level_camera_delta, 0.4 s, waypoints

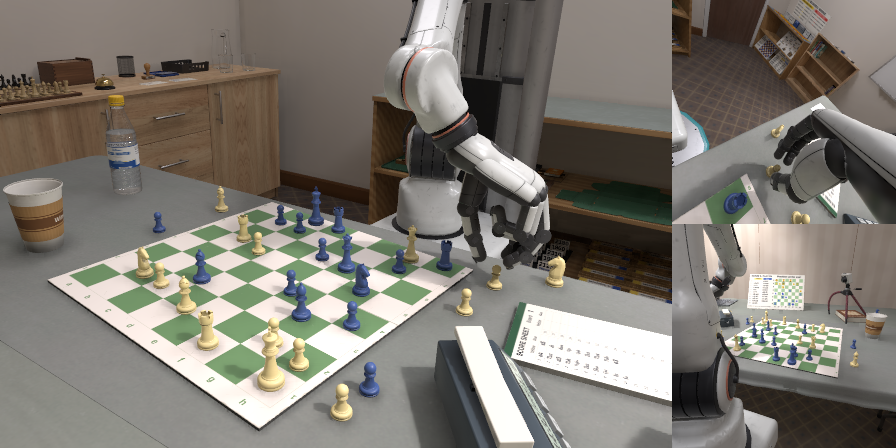R 254 354 760, 0 100 0, 99 0 -16, 22, tips 21 44 177, 34 88 178, 9 88 178, -14 57 92, -31 56 83. Base. Camera 415, 1 38 92, 100 -2 0

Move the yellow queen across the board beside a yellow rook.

R447459534500500500506t500497500i500503500m500503500r500500502l501500502 B500500500
